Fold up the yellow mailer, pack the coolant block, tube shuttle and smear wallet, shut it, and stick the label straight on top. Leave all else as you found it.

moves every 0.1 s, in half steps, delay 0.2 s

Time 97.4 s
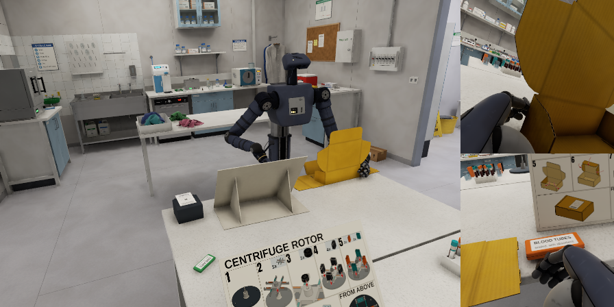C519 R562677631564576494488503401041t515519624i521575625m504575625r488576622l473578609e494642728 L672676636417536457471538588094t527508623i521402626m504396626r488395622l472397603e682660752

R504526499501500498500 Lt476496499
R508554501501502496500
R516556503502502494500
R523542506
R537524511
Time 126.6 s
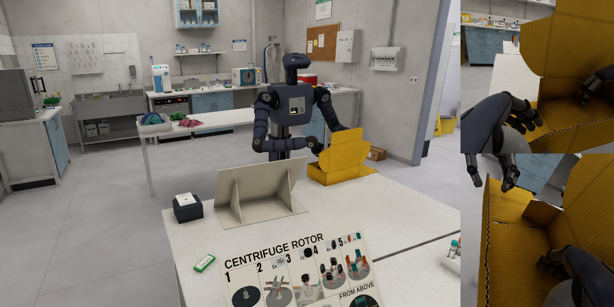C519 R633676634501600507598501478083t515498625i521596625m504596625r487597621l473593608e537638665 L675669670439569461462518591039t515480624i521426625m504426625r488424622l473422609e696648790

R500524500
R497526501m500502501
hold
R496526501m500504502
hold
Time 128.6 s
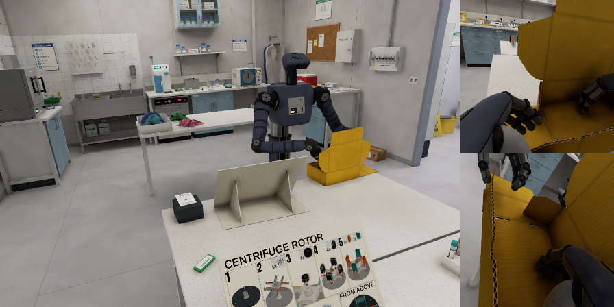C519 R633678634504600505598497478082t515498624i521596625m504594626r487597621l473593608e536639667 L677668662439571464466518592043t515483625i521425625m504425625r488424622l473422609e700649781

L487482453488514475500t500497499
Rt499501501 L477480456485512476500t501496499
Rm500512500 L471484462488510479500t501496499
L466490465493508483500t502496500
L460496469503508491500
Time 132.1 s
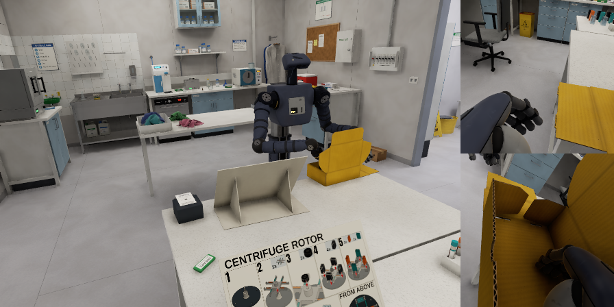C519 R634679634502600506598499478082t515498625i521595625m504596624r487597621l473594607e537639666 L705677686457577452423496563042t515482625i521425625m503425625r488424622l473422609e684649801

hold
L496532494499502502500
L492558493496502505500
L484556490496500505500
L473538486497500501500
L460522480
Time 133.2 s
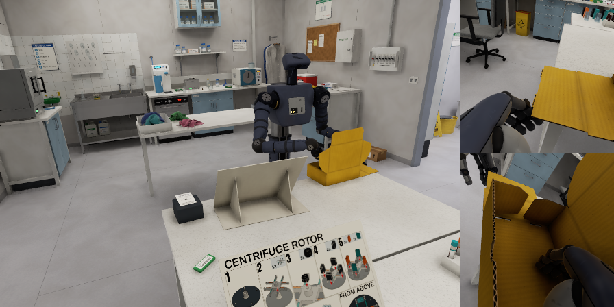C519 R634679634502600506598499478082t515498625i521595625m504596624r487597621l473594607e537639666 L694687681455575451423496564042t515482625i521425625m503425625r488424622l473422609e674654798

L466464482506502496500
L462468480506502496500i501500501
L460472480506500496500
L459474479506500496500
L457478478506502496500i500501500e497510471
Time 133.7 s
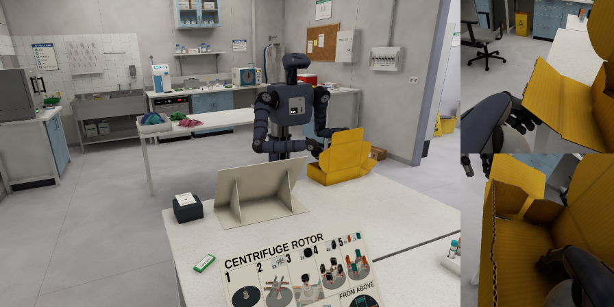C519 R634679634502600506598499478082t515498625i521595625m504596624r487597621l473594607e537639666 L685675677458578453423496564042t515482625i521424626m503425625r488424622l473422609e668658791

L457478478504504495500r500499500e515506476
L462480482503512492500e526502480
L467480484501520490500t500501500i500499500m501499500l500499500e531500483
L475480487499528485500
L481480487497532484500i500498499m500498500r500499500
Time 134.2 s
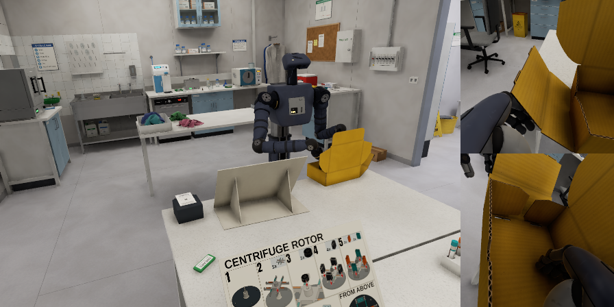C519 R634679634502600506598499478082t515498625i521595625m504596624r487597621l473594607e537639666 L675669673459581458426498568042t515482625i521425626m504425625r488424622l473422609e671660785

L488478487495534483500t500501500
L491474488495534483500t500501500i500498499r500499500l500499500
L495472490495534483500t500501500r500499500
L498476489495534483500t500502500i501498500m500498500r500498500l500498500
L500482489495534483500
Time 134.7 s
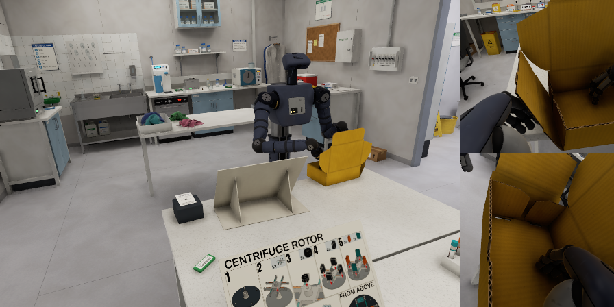C519 R634679634502600506598499478082t515498625i521595625m504596624r487597621l473594607e537639666 L671664671461586466447509584045t515483625i521422625m504423625r488423622l473421609e683657782

L503488492496534482500t500503500i501497501m500497500r500497500l500497500
L505490493498532482500i501497501
L506492494498532482500t500504500i501495501m500497500r500497500l500497500
L506492494497534484500i500496500
L508494494497534484500i500496500m500498500r500498500l500498500
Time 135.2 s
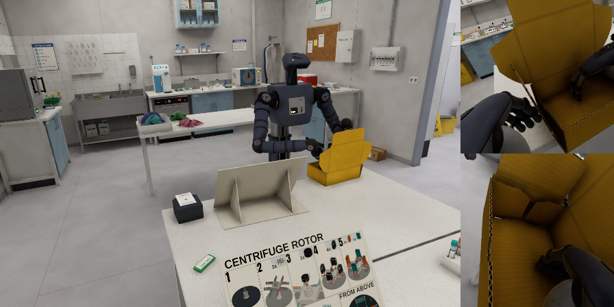C519 R634679634502600506598499478082t515498625i521595625m504596624r487597621l473594607e537639666 L671659670466591474477519596051t515486625i521420626m504420625r488420622l473417609e699651778

L507496492495532485500
L505500491492530487500t500501500i500497500m500499500r500498500
L507502487487530489500i500498499
L507502486484530492500t500501500m500499500l500499500
L508504482480530495500
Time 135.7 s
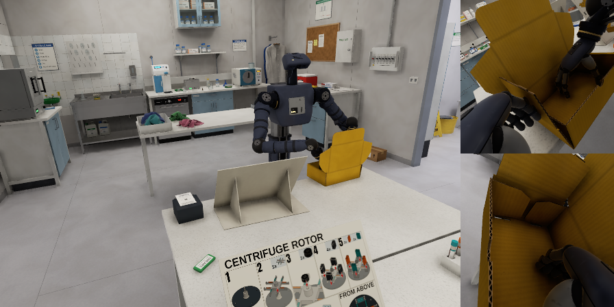C519 R634679634502600506598499478082t515498625i521595625m504596624r487597621l473594607e537639666 L673658669474594479510524597057t515489625i521416626m504417625r488417622l473414609e712642775

L507506479478530497500
L507508479475530498500
L507508479477530500500t500501500i501498500e506494494
L508510477478528503500e496508486
L506510477477528505500
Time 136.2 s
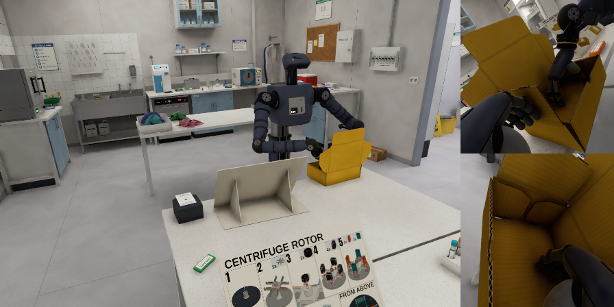C519 R634679634502600506598499478082t515498625i521595625m504596624r487597621l473594607e537639666 L675658664471590468539542582059t515490625i521416625m504416625r488416622l473413609e718635774

L502510475478530509500i500498501
L500510477479530512500i500499501
L497510478480530514500
L497510478482530515500i500498500
L493512476483528517500
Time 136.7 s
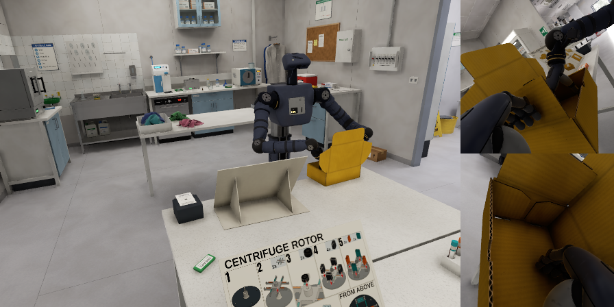C519 R634679634502600506598499478082t515498625i521595625m504596624r487597621l473594607e537639666 L676660659455580460554560559059t515490625i521417626m504416625r488416622l473413609e712643767

L491514476483528517500i500495500
L492514476484526516500i499494500
L491512478487524512500i499493500
L491510484494516506500i499492500
Li499492500
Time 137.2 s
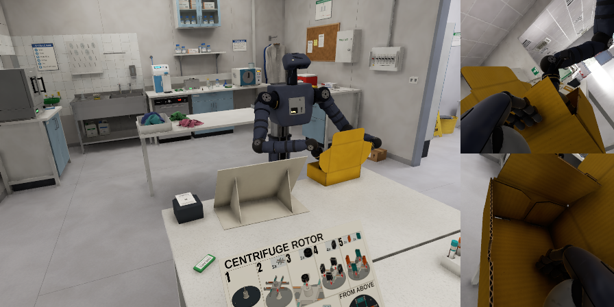C519 R634679634502600505598499478082t515498625i521595625m504595624r487597621l473594607e537639666 L675662654433564462555577533058t515490625i521419625m504416625r488416622l473413609e705648752

Li500492500
hold
L493504495
L487504493503504497500
L480506491504508495500
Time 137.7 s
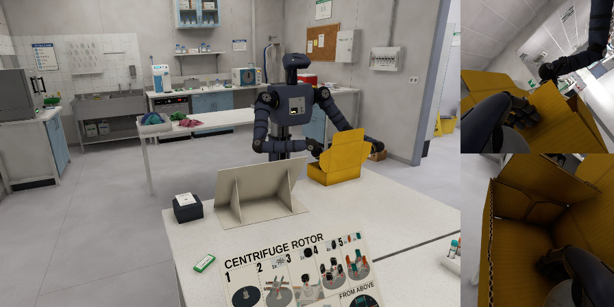C519 R634679634502600505598499478082t515497625i521595625m504595624r487597621l473594607e537639666 L674662653430562464555579528060t515490625i521415625m504416625r488416622l473413609e704648749

L460508486508508484500i500497500
L444508485510506476500i500501500
L455508489508504482500i500504500m501497501
L483506494505502491500i500505500m501498501
L499504497t500499500i501500500m500500501r500502500l500503500
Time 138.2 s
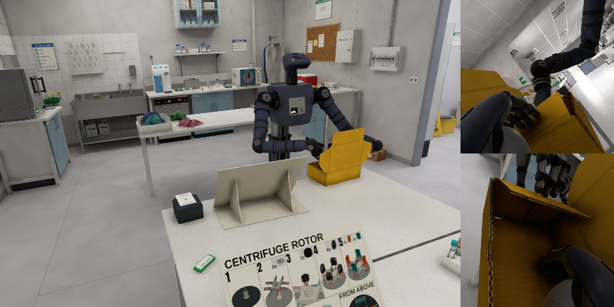C519 R634679634502600506598499478082t515498625i521595625m504595624r487597621l473594607e537639666 L667663651434569470563573529061t515490625i521411625m504417625r488416622l473413609e705647746

Lt501493499i500501500m500503500r500504500l500504500
L499506497501500496500i500501500
L496510494507500486500
L492514493514500473500t500494500i500503500m500505499l499501500
L490516492516500467500t500494500i500503500m500506499r500503500l499503500e528474486
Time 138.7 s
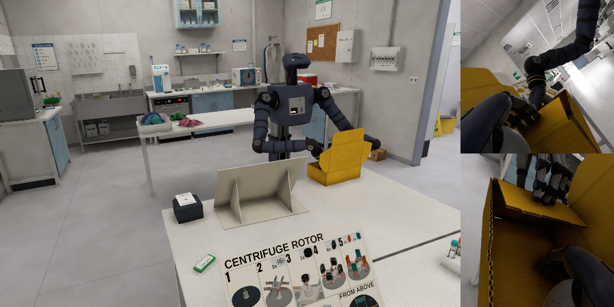C519 R634679634502600506598499478082t515498625i521595625m504596624r487597621l473594607e537639666 L665663651437572472566569529058t515488624i521415625m504415626r488419622l473417609e705647746

L490516492516500467500i500503500l500503500
L492516493515500469500m500504500
L494516494512500470500t501496500
L496518494512500470500t501494500i500503500m500503501r500503500l500503500
L498520495514500473500
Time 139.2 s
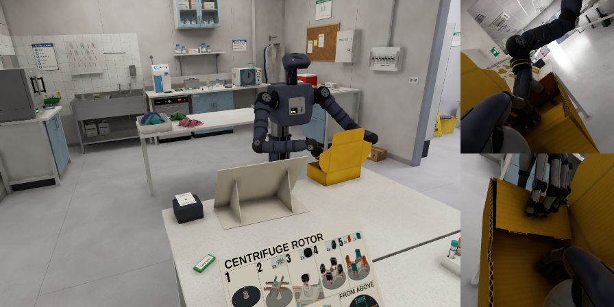C519 R634679634502600506598499478082t515498625i521595625m504596624r487597621l473594607e537639666 L664667651462591483583542537049t515483624i521419625m504420625r488422622l473420609e712640741

L499522496517502476500i500503500m500504500r500501500l500503500
L499524496519502477500t500495500i500503500m500505500r500501500l500503500
L499524496521502478500t500495500i500503500
L498524495521502478500t500495499i500503500m500504500r500502500l500503500
L498524495520500479500t500494499i500504500m500505500r500501500l500503500
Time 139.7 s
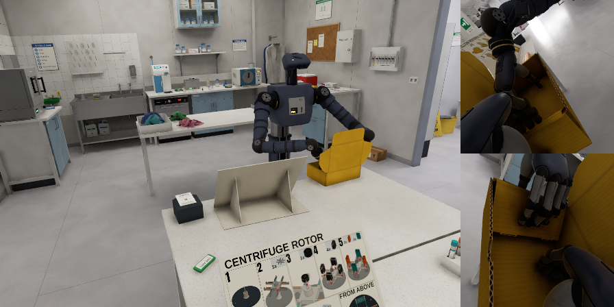C519 R634679634502600506598499478082t515498625i521595625m504596624r487597621l473594607e537639666 L664671651482598495590519540042t516479624i521422625m504423625r488424622l473424609e713637736

L499522496517500481500t500493499i500504500r500501500l500503500
L501514496512500489500t500491498i500504499m500505499r500501500
L503508497506500500500t500490498i500504499m500505499l500503500
L505502498500500511500t500490498i500504499r500502500
L507500498497500514500t500490498i500504500m500504500
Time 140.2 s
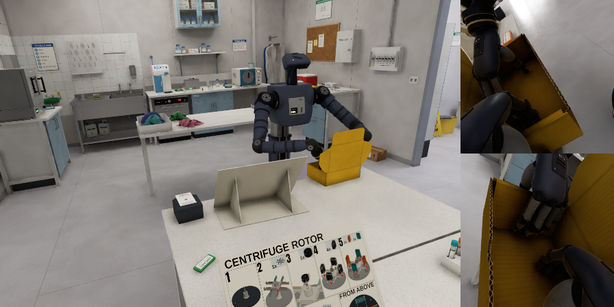C519 R634679634502600506598499478082t515498625i521595625m504596624r487597621l473594607e537639666 L665676651498599511591497541031t515474623i521429625m504428625r488426622l473429609e711634727

L506498500497500516500t501489497i500504499m500505499r500502500l500501500
L506498500497500516500t501489498i500505499m500506499r500502500l500502500
L509500499497500514500t501488497i500506498m500507498
L509500499498500512500t501487497i500507499m500508498r500502500
L506500500499500510500t501487497i500508499m500508498r500502500
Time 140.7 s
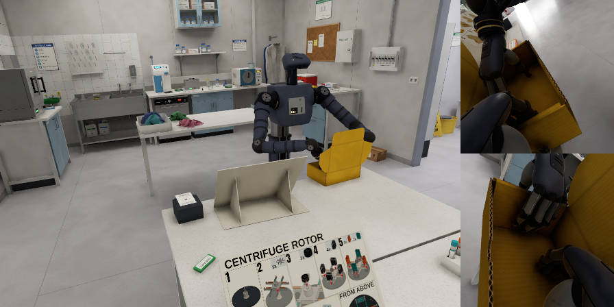C519 R634679634502600506598499478082t515498625i521595625m504596624r487597621l473594607e537639666 L666676651486599509591510540025t515470623i521431625m504430626r488429622l473431609e711635731

L508500501499500508500t501486496i500509498m500509497r500503499l500502500
L510500501499500508500t501484495i499511497m501510497
L510500501498500506500t501484495i499512497m501511497r500503499
Lt502483495m501512497
Lt502483494i500513496m500512496l500503499
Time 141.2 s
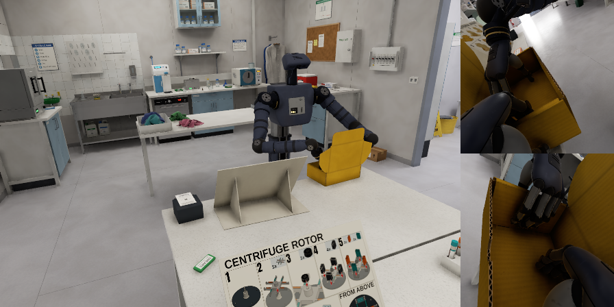C519 R634679634502600506598499478082t515498625i521595625m504596624r487597621l473594607e537639666 L667676652477597507590518540021t515467623i521432625m504431626r488430621l473431609e711636732

L504500499502498501500t502482493i500514496m500512496r500502500l500503499
Lt502481493i500514496r500502500
hold
Lt502479492i499513496m501510496r500502500l500502500
Lt502478491i499513496m501511496r500502500
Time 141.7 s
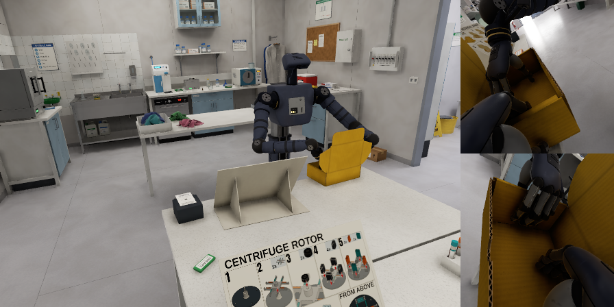C519 R634679634502600506598499478082t515498625i521595625m504596624r487597621l473594607e537639666 L668676652477597507590519540013t515464623i521436624m504436625r488433621l473434609e711636733

Lt502478490i500514495r500502500l500502500
Lt503477489i500514495m500510496r500503500l500502500
L501498496498500506500t503476489l500502500
L503496497493500514500t503475489i499513496m500509497r500503499l500502500
L504494499490500522500t503475488r500503499l500503500
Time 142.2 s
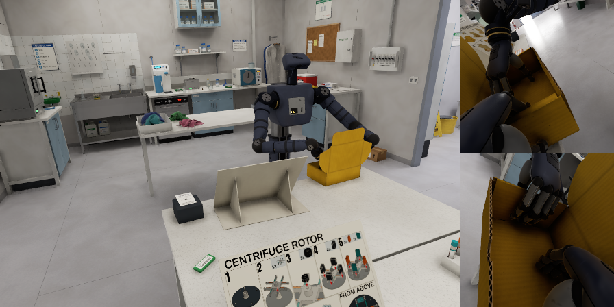C519 R634679634502600506598499478082t515498625i521595625m504595624r487597621l473594607e537639666 L668676652477597507590518540007t515462622i521440624m504439624r488436621l473436609e711636733

L507494498490498524500t503473488i499512496
L508494496493496521500t503472487l501503500
L508496496495494515500m501504498
L508496496496492511500t502470486i500510496r500501500
hold
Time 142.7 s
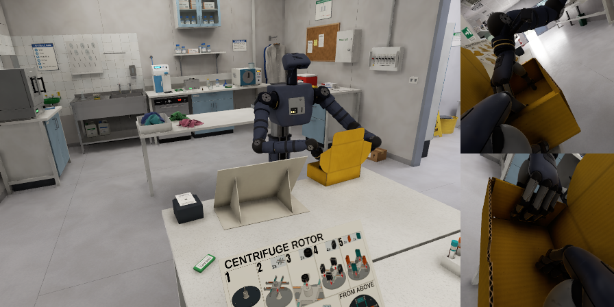C519 R634678634502600506598499478082t514499625i521595625m505597624r487597621l473594607e537639666 L668675653464593503587533535006t516464623i520443624m504444624r488440620l473435609e710639735

Lm500503499
Rt501500500 L506498494r500501500
hold
L506498494500492506500
L505498493504492499500
L503500492513494488500r500501500
L500502489520494479500
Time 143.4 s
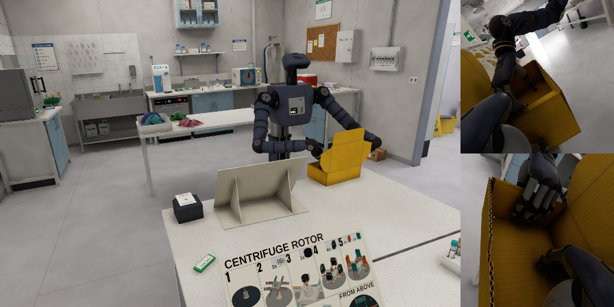C519 R634678634502600506598499478082t514499625i521595625m505597624r487597621l473594607e538639666 L668675653464593502587533535006t516464623i520443624m504443624r488441620l473435609e710639734

L498504489523496476500t502470486i500513495m500509496l499503499
L495506490525498477500m500510496
L495508490526498481500t501472486r500502500l499500500
L498512489525500488500m501510496
L501516490524500498500
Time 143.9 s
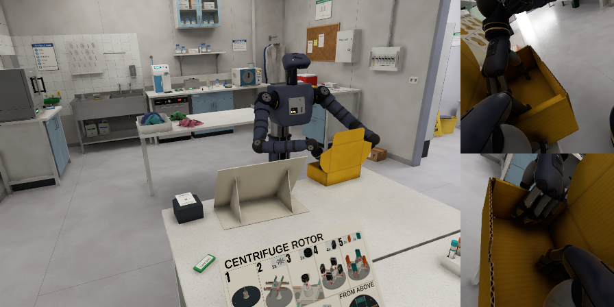C519 R634679634502600506598499478082t514499625i521595625m504597624r487597621l473594607e537639666 L668676652482597518591510540003t516461623i521443624m503443624r488441620l473439608e710634727

L501520490524500504500
L503524492525500509500t501470485r500503499
L503528492525498509500t504469484i499513495m501508497r500502500
L503532492525496509500
Rt502499500 L505534493525496509500
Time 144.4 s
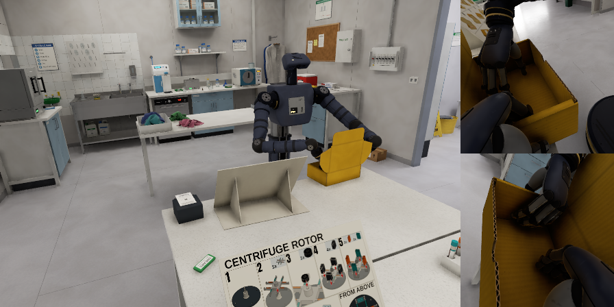C519 R634678634502600505598499478081t513500625i521595625m504598624r487597621l473594607e538639666 L668676652484592536592501539004t516463624i521444624m504444624r488443620l472439609e706631718

L506534496523496508500r500502500
L506534496521494507500
L505532498519492507500r500502499
L505530498513492505500r500503499
L504526499504494501500
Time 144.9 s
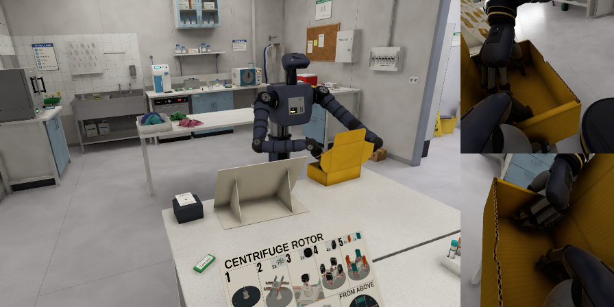C519 R634678634502600505598499478081t513500625i521595625m503598624r487597621l473594607e538639666 L667676651484590540593500538004t517464624i520445624m505445624r488445621l472439609e704630715

L502520501492494497500r501502499e516508527
L501512503481494493500
L499506504474494489500
L497502503470496488500
L497500501472498488500
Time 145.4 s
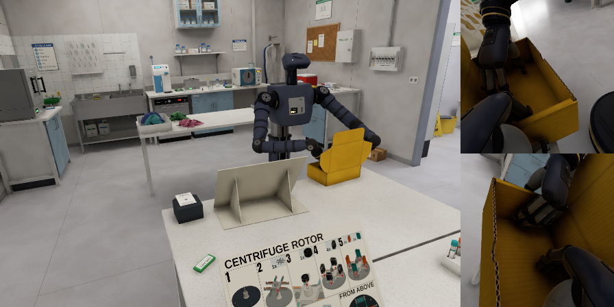C519 R634679634502600506598499478082t514499625i521595625m504597624r487597621l473594607e537639666 L668676652487595529592500539003t518462623i520444624m505444625r488444621l472439609e709631721

Rt501500500 Li500513494m500510495
L499502497
hold
hold
R492508499
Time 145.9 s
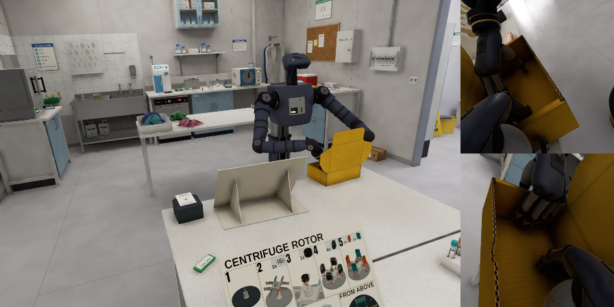C519 R634679634502600506598499478082t514498624i521595625m505596624r487597621l473594607e537639666 L668676652495599512592500540004t517462623i520444624m504443625r488443621l472439609e712633729

R492492499503498503500
R495486496
R499482496t500499500i500501500 L501502498
R504488495 L503502497498500499500t503471486r500503499
R506496494 L506502494
R508502490 L511502487
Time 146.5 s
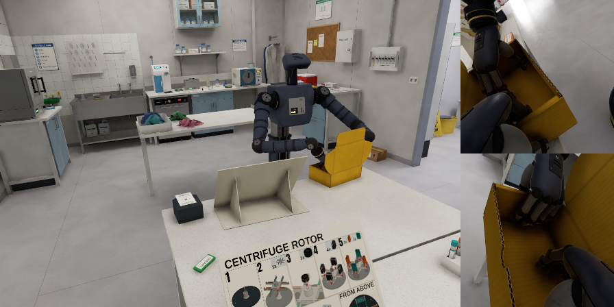C519 R633676633501600507598501479083t515498625i521596625m504596625r487597621l473594607e537638665 L668676651494599512592500540003t518461623i520443624m504443625r488444621l472439609e712633728

R512502485500502500500 L514502479501502498500
R516500478500504500500 L518502472501504498500
R519500475500506500500 L523502470498504499500i500516493m501511494
R519500477 L520502473498504499500
R515500482500502500500 L516502478
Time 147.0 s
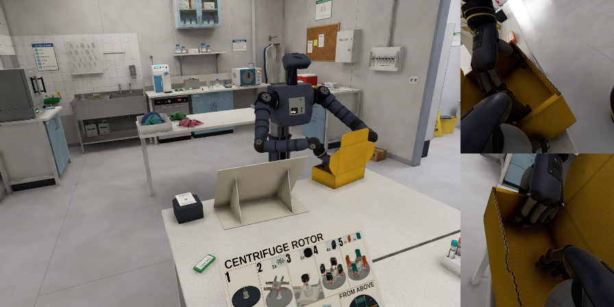C519 R636676629501600507597501477083t514498625i521596625m504596625r487597621l473594607e542637663 L671676647495599512592500538003t519461623i519442624m504443625r488445621l472439609e711631723

R509500486500502500500 L510502484501502498500
R505500491 L508502488
R504500495
Lt500474488i501513495m499510495r500501500
Lt500478490i501511496m499509495r499500500
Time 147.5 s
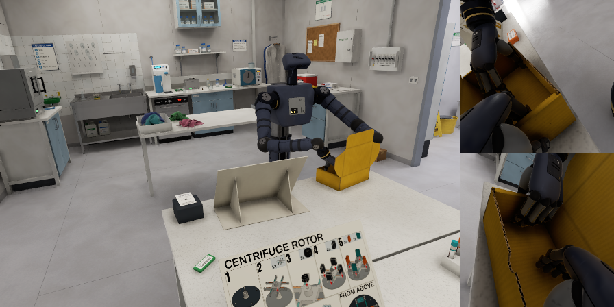C519 R639675625501600507597501475083t514498625i521596625m504596625r487597621l473594607e545636662 L675676642495599512593500536003t519461623i519442624m505444625r488445620l472439609e709629719

Lt499484494i501508498m500506497
L501502498t500495498i500503499m501502499r501500500
Lt500501500i499500500m501499500r501500500l500499500
Lt500502500i499498500m501498500r501498500l500498500
Lt500502500i499498500m501498500r500497500l500498500
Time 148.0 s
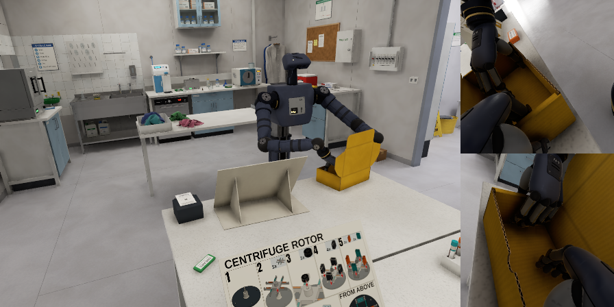C519 R639675625501600507597501475083t514498625i521596625m504596625r487597621l473594607e545636662 L675676642496599512593500536005t519462624i519441624m504443625r488445621l472438609e709629719

Ll500499500
Lt500504500i500496500m500495500r500495500l500498500
R500500500 Lt498505500i501494500m499495500r500494500l500497500
Lt497505501i501496501r499495501
Li502500501r499497501
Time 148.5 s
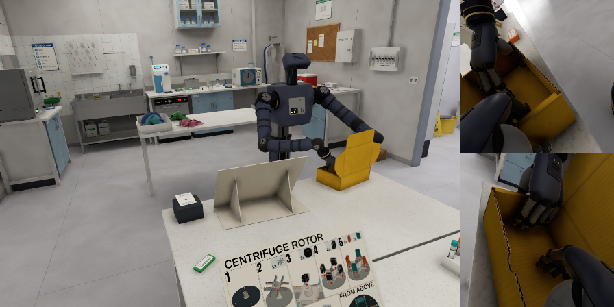C519 R639676625501600507597501475083t514498625i521596625m504596625r487597621l473594607e545636662 L675676642496599512593499536015t519467624i519436624m505437625r488439621l472435609e709629719

Lt498502500
Lt499501500r500499500
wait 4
R499500502 L499498504
hold
R497500501
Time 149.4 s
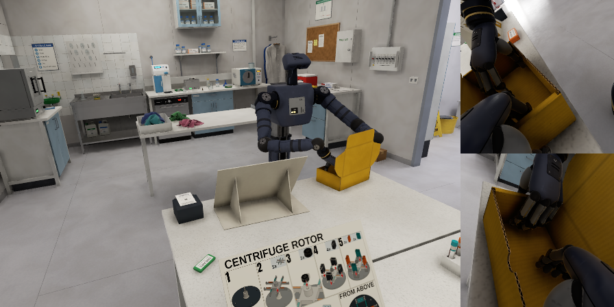C519 R639676625501600507597501475083t514498625i521596625m504596625r487597621l473594607e545636662 L675676642496599512593500536020t516471624i521436625m504436625r487435621l472434609e709629719

hold
hold
R510504482498486499500
R518508468499474497500
R517508470499476497500
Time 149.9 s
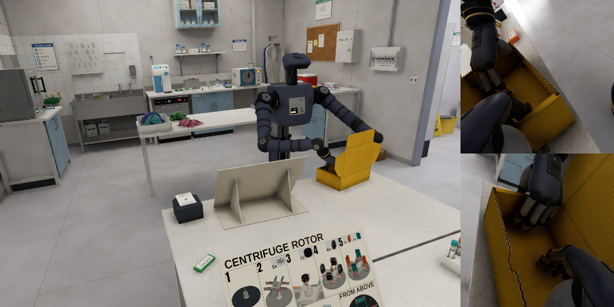C519 R639676625501600507597501475083t514498625i521596625m504596625r487597621l473594607e545636662 L675676642496599512593500536020t516471624i521436625m504436625r487435621l472434609e709629720

R510510482501484498500
R505512493
R500512500
R499510502
R499510504499502502500m499500501 L502500501
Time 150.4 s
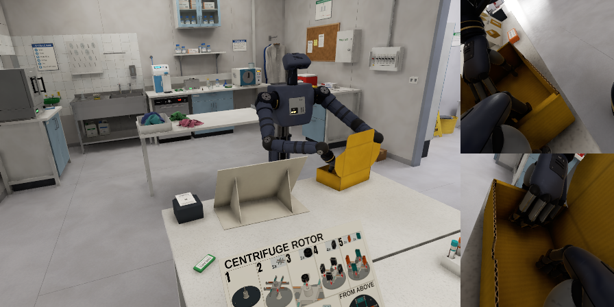C519 R643678620501600507600499492083t514498625i521596625m505596625r487597621l473594607e552633659 L675676642496599512593500536020t516471624i521436625m504436625r487435621l472434609e709629720

R503508510499506502500 L506500502
R505508517501510503500m500501501 L510500501499500502500
R508508520501512503500 L514500503
R509508522501512503500m501502501 L516502503500498500500
R509508522501512503500 L516502503
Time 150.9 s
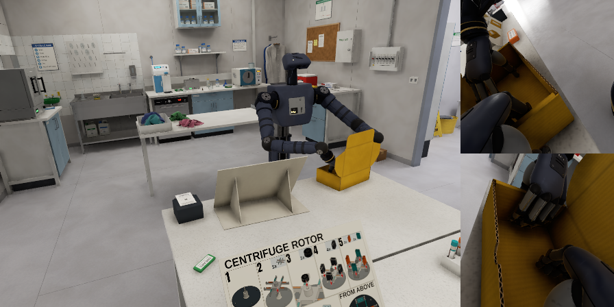C519 R643678621503600506599498488083t514498624i521596625m503595625r487597621l473595607e551635661 L675676642495599512593500536020t516471624i521436626m504436625r487435621l472434609e710629720

R509508522503512503500m501501501 L514500503500498500500
R508508520503510503500m501500501 L512500502
R507508515501508503500 L508500501i500502499
R502504511501506503500 L506500500
R500498506
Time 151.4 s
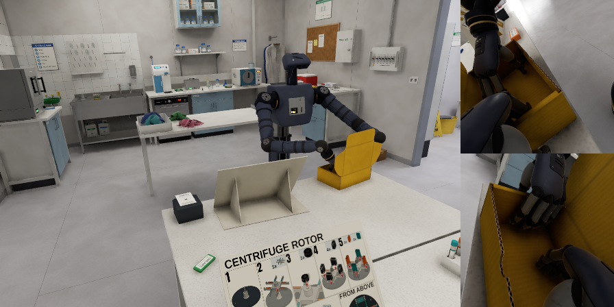C519 R646678626503600506597498476084t514498624i521596625m503597625r487597621l473595607e551637663 L679676643495599512593500538020t516471624i521435626m504436625r487435621l472434609e711629722

R499488504m501498501 Li500502500
R499478502m501498500 L500500500
R500482500m500499499 Li500501500
R500492500
R500498500 Li500499500
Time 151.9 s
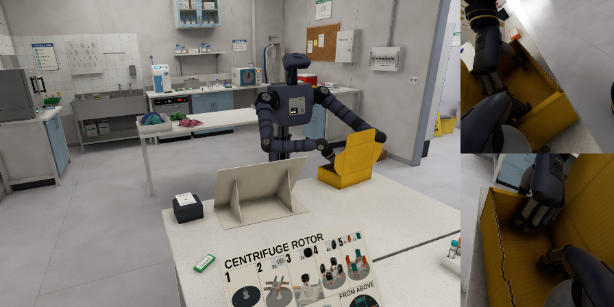C519 R646676627502600506597499475083t514498624i521596625m505596626r487597621l473595607e550637663 L680676643495599512593500538020t516471624i521436625m504436625r487435621l472434609e711629722

hold
R496498499500498500500
R484496498500490500500
R471494498502484501500
R468494500502484501500
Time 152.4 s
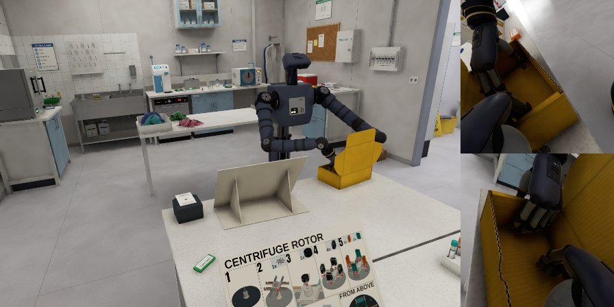C519 R646675627502600506597500476083t514498625i521596625m504596625r487597621l473595607e550636662 L680676643495599512593500538020t516471624i521436625m504436625r487435621l472434609e711629722

R471494503500486500500
R482496509500494500500
R490500511502502501500
R493500514500508500500
R495498515500512500500e483502505
